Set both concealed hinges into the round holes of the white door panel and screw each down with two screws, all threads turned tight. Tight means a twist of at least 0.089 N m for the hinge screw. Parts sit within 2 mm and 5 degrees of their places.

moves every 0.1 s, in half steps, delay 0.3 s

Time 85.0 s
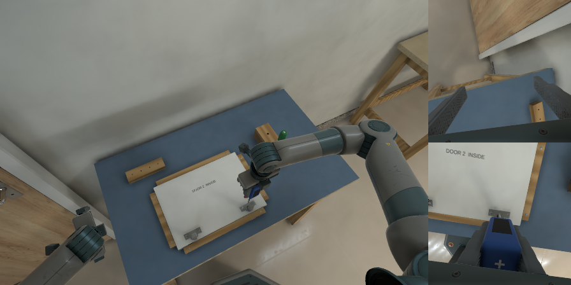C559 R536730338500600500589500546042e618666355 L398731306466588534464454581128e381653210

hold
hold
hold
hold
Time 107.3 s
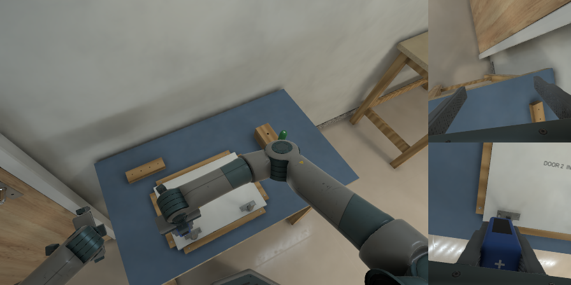C559 R475737306501600500589499546042e552673341 L398731306466588534464454581128e381653211

R528462528
R550470558
R571480584500502500500
R582482597
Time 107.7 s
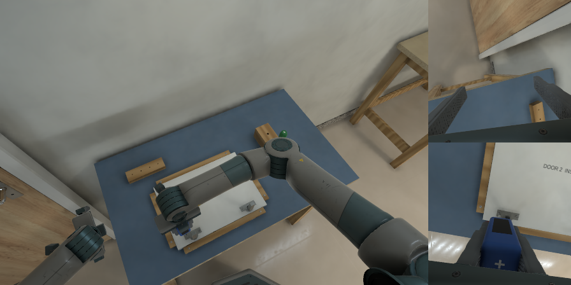C559 R475734307501600500587499549042e551672342 L398731306466588534464454581128e381653211

R586484602500502500500
R586484602500502500500
R585484600
R585482600500502500500
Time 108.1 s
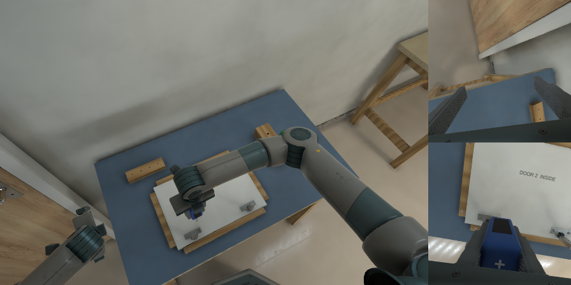C559 R485730319500600500588500548042e564668349 L398731306466588534464454581128e381653211

R586484602
R587484604
R585484605502502499500
R584484603
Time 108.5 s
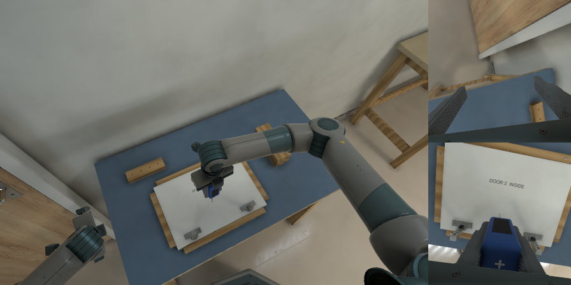C559 R502727340500600499588500547042e583665356 L398731306466588534464454581128e381653210

R585484600
R586484602500502500500
R586482602
R586484602
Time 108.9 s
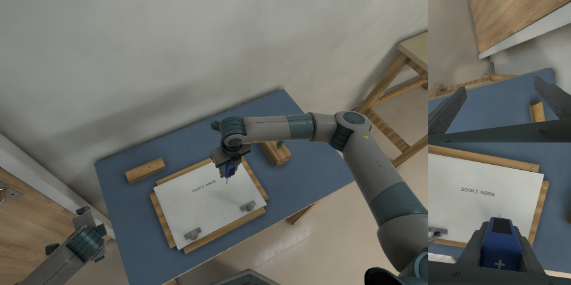C559 R517725359500600500589500546042e600661358 L398731306466588534464454581128e381653210

R586484602503502501500
R585484600
R583482601502502499500
R584482603502502499500
